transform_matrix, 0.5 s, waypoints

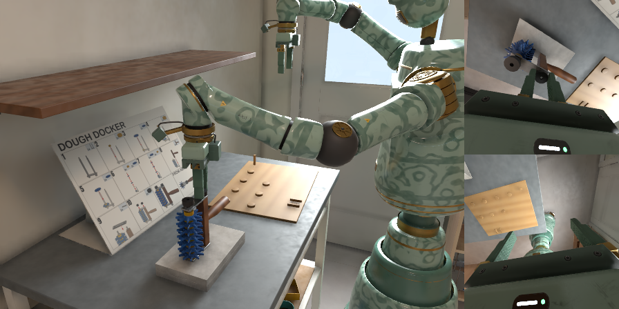R 495 -120 361, 0 0 -100, 0 -100 0, 110. L 519 541 179, 0 1 -100, 20 -98 -1, 24. Base. Camera 179 1216 552, 34 -87 -36, -93 -36 -1
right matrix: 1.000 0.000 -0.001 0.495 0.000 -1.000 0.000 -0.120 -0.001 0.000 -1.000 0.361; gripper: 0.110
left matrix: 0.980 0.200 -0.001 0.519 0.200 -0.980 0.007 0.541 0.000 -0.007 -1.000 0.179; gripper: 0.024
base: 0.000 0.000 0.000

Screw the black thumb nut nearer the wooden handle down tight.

left matrix: 0.989 0.146 -0.004 0.519 0.146 -0.989 0.007 0.540 -0.003 -0.008 -1.000 0.179; gripper: 0.037
